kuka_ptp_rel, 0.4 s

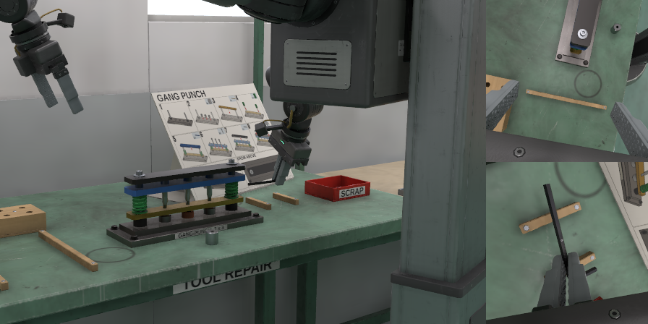R joints 81 39 -121 128 -72 -51 114, 417 -305 926, 39 -13 -91, 83 -38 41, 5. L joints 110 36 -117 89 -59 36 40, 560 233 1145, -12 -39 -91, -95 31 -1, 110. Torso joints 871. Base. Camera -500 1135 1293, 57 -80 -19, -81 -58 1

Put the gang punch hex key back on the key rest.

R: PTP_REL {A1 -6.74, A2 1.18, A3 1.09, A4 -5.05, A5 4.67, A6 -7.49, A7 -8.73}
R: GRIP(0.0)
L: PTP_REL {A1 -0.03, A2 -0.05, A3 0.02, A4 0.01, A5 0.02, A6 -0.05, A7 0.06}
